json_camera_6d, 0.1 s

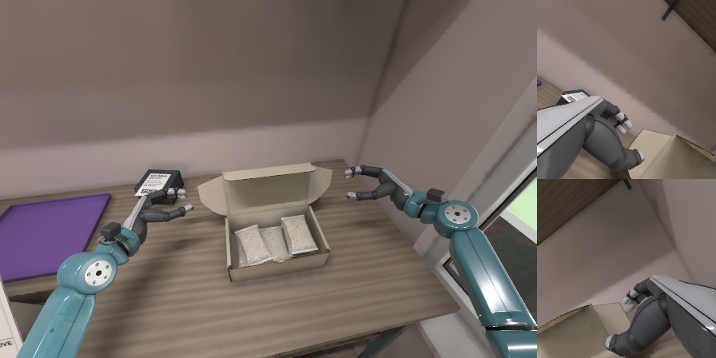R 216 12 587, -96 5 29, 17 -71 68, 60, tips 15 9 125, 21 84 126, 4 84 126. L -209 54 554, 83 -21 52, 54 55 -64, 40, tips 15 -19 125, 21 -74 125, 4 -74 125. Base. Head -4 40. Camera 584, 0 -77 -64
{"right": {"position": [0.216, 0.012, 0.587], "rotation": [-0.243, -0.700, -0.672, 0.166, -0.712, 0.682], "gripper": 0.060, "thumb": [0.015, 0.009, 0.125], "index": [0.021, 0.084, 0.126], "middle": [0.004, 0.084, 0.126]}, "left": {"position": [-0.209, 0.054, 0.554], "rotation": [0.149, -0.811, -0.565, 0.537, 0.547, -0.642], "gripper": 0.040, "thumb": [0.015, -0.019, 0.125], "index": [0.021, -0.074, 0.125], "middle": [0.004, -0.074, 0.125]}, "base": [0.000, 0.000, 0.000], "head": [-0.075, 0.697]}

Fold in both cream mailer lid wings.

{"right": {"position": [0.218, 0.004, 0.612], "rotation": [-0.188, -0.766, -0.615, 0.192, -0.643, 0.742], "gripper": 0.060, "thumb": [0.015, 0.009, 0.125], "index": [0.021, 0.084, 0.126], "middle": [0.004, 0.084, 0.126]}, "left": {"position": [-0.210, 0.054, 0.554], "rotation": [0.149, -0.811, -0.566, 0.537, 0.547, -0.643], "gripper": 0.040, "thumb": [0.016, -0.019, 0.125], "index": [0.021, -0.074, 0.125], "middle": [0.004, -0.074, 0.125]}, "base": [0.000, 0.000, 0.000], "head": [-0.076, 0.697]}
